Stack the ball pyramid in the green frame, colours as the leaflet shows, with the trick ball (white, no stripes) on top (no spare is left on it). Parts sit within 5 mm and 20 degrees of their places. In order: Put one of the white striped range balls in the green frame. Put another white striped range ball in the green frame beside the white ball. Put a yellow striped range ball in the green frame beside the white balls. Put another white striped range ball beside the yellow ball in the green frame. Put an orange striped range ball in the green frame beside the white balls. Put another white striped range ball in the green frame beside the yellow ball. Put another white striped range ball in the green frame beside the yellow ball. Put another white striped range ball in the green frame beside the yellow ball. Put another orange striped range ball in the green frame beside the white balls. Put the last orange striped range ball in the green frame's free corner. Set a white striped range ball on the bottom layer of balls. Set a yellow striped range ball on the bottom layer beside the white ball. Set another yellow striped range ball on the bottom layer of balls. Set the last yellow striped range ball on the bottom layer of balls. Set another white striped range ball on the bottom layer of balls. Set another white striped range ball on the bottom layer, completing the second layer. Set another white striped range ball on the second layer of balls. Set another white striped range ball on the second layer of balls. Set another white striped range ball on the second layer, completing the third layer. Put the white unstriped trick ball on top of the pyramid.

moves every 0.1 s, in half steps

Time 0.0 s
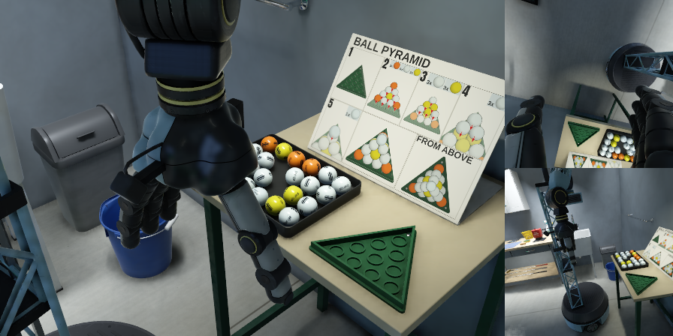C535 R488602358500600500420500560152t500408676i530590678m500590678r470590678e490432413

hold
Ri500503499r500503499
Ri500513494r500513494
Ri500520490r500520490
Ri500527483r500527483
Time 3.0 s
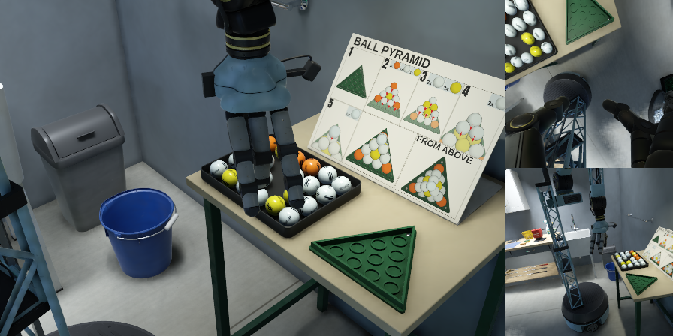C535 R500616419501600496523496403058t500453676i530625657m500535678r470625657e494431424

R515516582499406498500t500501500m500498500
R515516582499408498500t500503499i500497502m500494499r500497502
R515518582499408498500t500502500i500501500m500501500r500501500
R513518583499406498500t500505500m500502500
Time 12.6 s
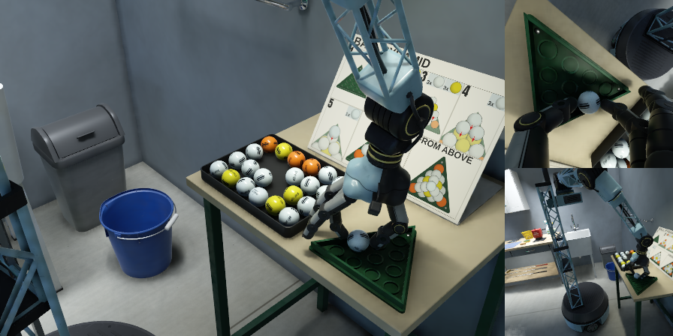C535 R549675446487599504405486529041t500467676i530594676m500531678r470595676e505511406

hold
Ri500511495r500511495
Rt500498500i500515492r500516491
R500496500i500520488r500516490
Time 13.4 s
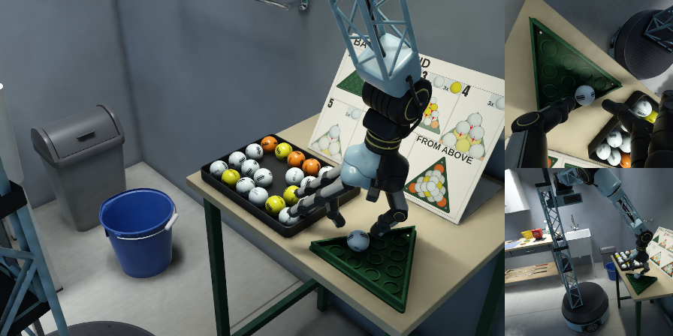C535 R548669447487599504405486528046t500464676i530622659m500534678r470622659e505505404

R462446550501492502500r500502498
R449462567499490503500r500505496
R440480576499488503500i500501499r500503497e520466546
R438494580502488503500r500503497
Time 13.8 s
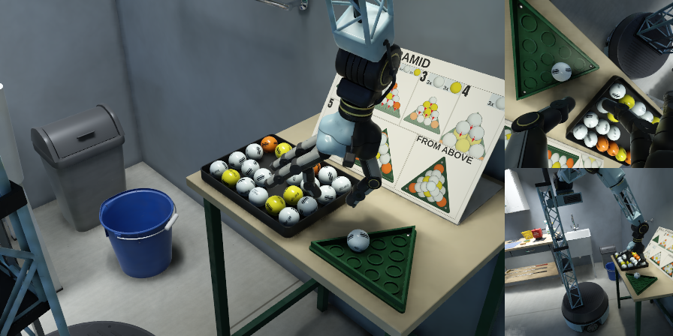C535 R536661463486599503403486520047t500464676i530624657m500534678r470623658e509494412

R437498578502488503500
R437500578499488503500e521488564
R439498582499488503500e520488567
R436498581500488504500e519494568
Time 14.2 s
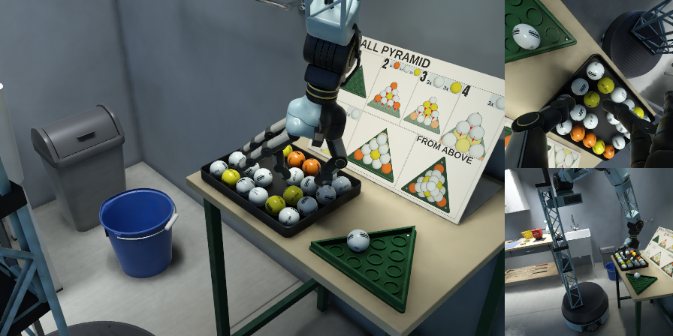C535 R524661478484599502402484512047t500464676i530624657m500534678r470624657e513491425

R439498579501488502500e517494569
R437504578501488502500
R438500580501488502500
R438502580499488503500
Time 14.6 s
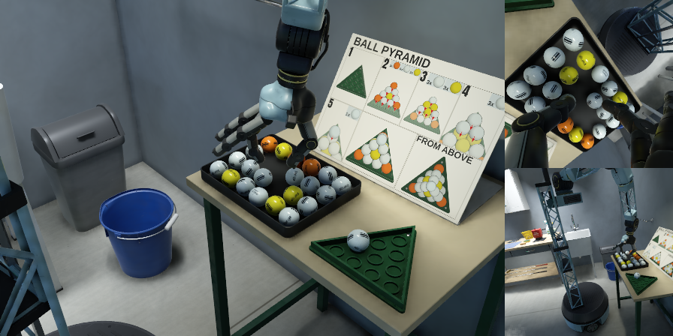C535 R511661494483599501402483504047t500464676i530624657m500534678r470624657e517490442

R439508579499488503500e508512574
R446514571499490503500e505520564
R452516558501492502500
R468512540501494502500
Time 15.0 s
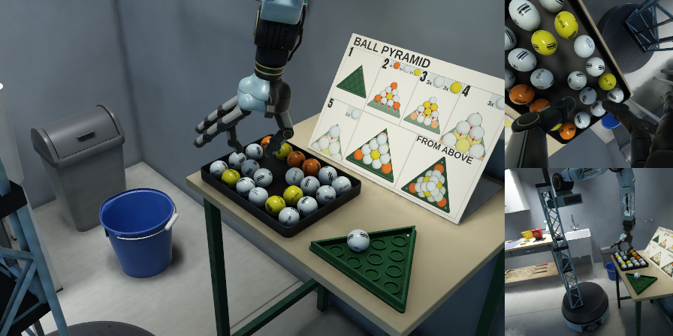C535 R499664509482598499402482496047t500464676i530624657m500534678r470624657e518493457

R484506521501496502500
R494504506
hold
R500500500
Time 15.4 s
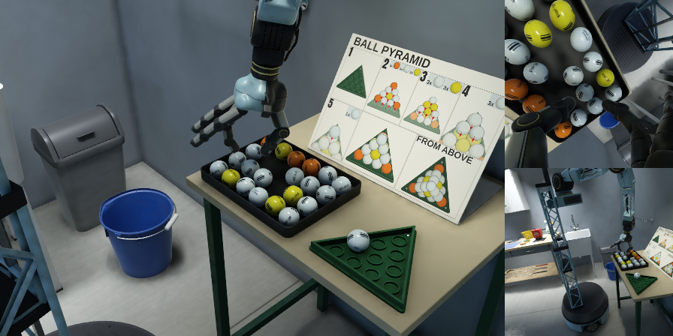C535 R497665512481598499402481494047t500464676i530624657m500534678r470624657e518494460

hold
R500502500
R500514500
R500526500
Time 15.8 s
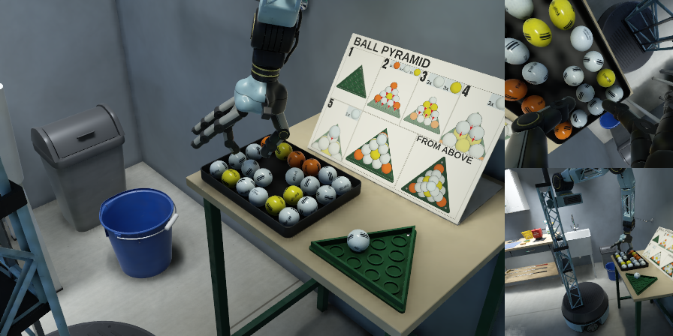C535 R497667512481598499402481494047t500464676i530624657m500534678r470624657e518495460

R499536498
R499540498
R500536500
R501526502t500502500m500499500e499524503
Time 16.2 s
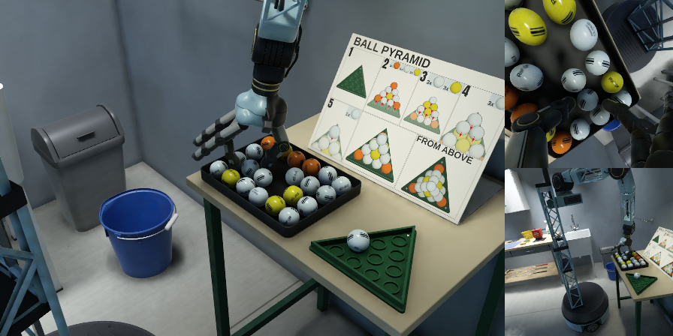C535 R497674512481598499402481494047t500464676i530624657m500534678r470624657e518502462

R500518500t500505500m500495500e499520498
R500510500t500505500
R500504500t500505500m500495500
Rt500505500m500500501
